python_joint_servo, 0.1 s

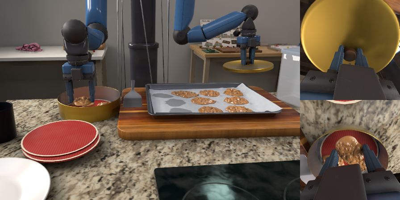R joints 4 13 91 0 -104 -4, 514 -249 69, 0 0 -100, -1 -100 0, 61. L joints 69 -11 127 0 -110 -65, 185 489 116, 3 10 -99, 7 -99 -9, 30. Torso joints 845. Base. Camera 1324 -80 369, -93 8 -36, 8 100 0
right.servo_j([0.078, 0.228, 1.592, 0.002, -1.816, -0.069])
right.gripper.move(0.061)
left.servo_j([1.201, -0.187, 2.212, -0.004, -1.923, -1.134])
left.gripper.move(0.030)
torso.move(0.845)
base.move(0.000, 0.000, 0.000)

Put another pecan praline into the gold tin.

right.servo_j([0.076, 0.216, 1.503, 0.002, -1.713, -0.068])
right.gripper.move(0.059)
left.gripper.move(0.000)
